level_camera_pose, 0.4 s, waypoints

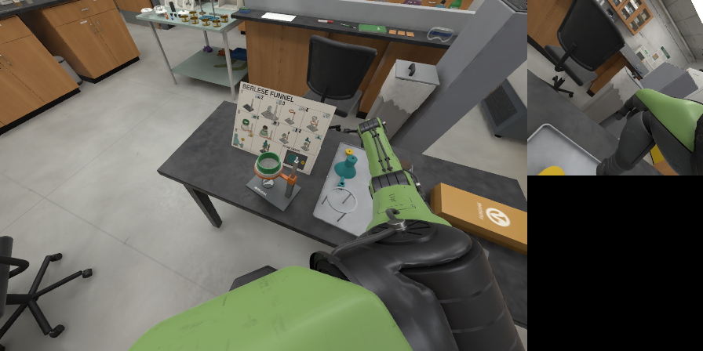R 486 588 622, 33 94 14, 45 -28 85, 53, tips 15 1 125, 15 93 126, 6 44 74, -10 40 66. Base. Camera 667, 0 83 56, 100 0 0
R621647405533594514545472585053t500500500i500500500m500500500r500500500 B500500500

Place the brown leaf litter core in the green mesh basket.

R633647399519597513578477559053m500500501
